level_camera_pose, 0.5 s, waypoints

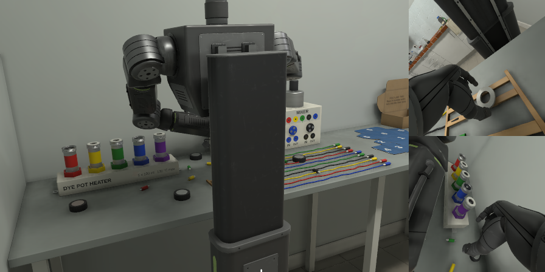R -51 276 1338, 0 100 0, -97 0 26, 35, tips 12 7 105, 12 72 105, 5 36 62, -8 34 55, -17 33 50. L 92 494 1157, 0 100 0, -54 0 84, 34, tips 13 -7 104, 13 -71 106, 5 -37 62, -8 -34 56, -18 -33 50. Base. Camera 528, -1 27 96, 100 4 0
R487569585500600500403500526035t500500500i500500500m500500500r500500500l500500500 L523624539500600500446500584034t500500500i500500500m500500500r500500500l500500500 B500500500

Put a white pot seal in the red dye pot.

R487569584500600500403500526035m500500499 L523628539500600500446500584034m500499500l500500499
